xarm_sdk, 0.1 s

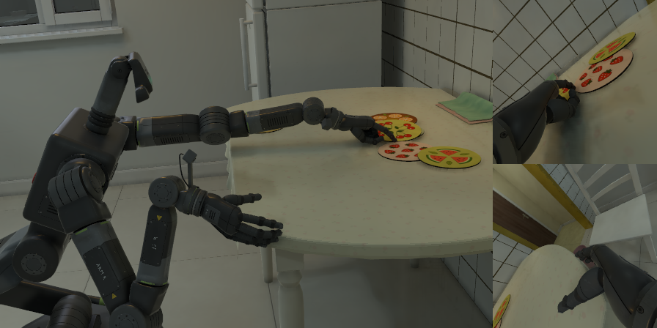R 578 -337 800, 92 32 -24, 27 -93 -23, 96, tips 15 -12 123, 21 106 124, 4 106 125, -13 107 122, -28 104 102. L 955 155 744, 45 -4 -89, -89 8 -45, 0, tips 33 -78 94, 29 -110 121, 5 -40 64, -10 -38 59, -22 -38 54. Camera 503 -1451 1333, 3 94 -35, 100 -6 -8
right.set_servo_cartesian([577.6, -337.3, 799.9, -135.9, -70.8, -26.2])
right.set_gripper_position(850)
right.move_thumb(14.9, -12.0, 123.1)
right.move_index(21.1, 105.7, 124.2)
right.move_middle(3.9, 106.3, 125.3)
right.move_ring(-12.5, 106.7, 121.6)
right.move_little(-28.1, 104.4, 102.2)
left.set_servo_cartesian([954.7, 155.4, 743.6, -153.1, -0.1, -95.2])
left.set_gripper_position(0)
left.move_thumb(32.8, -78.1, 94.3)
left.move_index(28.6, -109.8, 121.0)
left.move_middle(5.3, -39.9, 64.1)
left.move_ring(-9.7, -38.0, 59.0)
left.move_little(-21.6, -38.0, 54.3)

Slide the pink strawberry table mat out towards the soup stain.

right.set_servo_cartesian([577.6, -337.2, 799.9, -136.0, -70.8, -26.1])
left.set_servo_cartesian([952.8, 154.9, 754.6, -153.2, 0.0, -95.2])
left.move_thumb(32.9, -78.0, 94.5)
left.move_index(28.8, -109.6, 120.8)
left.move_middle(5.2, -40.0, 64.8)
left.move_ring(-9.7, -38.1, 58.9)
left.move_little(-21.4, -38.0, 54.2)
